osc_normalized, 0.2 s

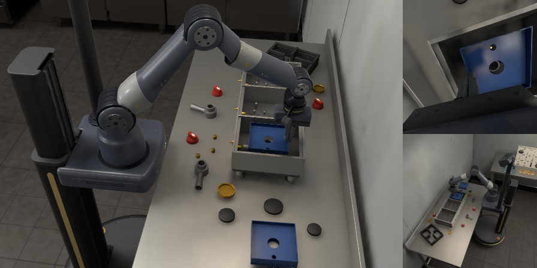R 584 111 120, -1 0 -100, -100 2 1, 1. Base. Camera 437 -966 1095, -9 73 -67, 99 12 0

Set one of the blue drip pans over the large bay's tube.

[0.004, -0.003, -0.051, -0.001, -0.001, -0.007, 1.00, 0.000, 0.000, 0.000]
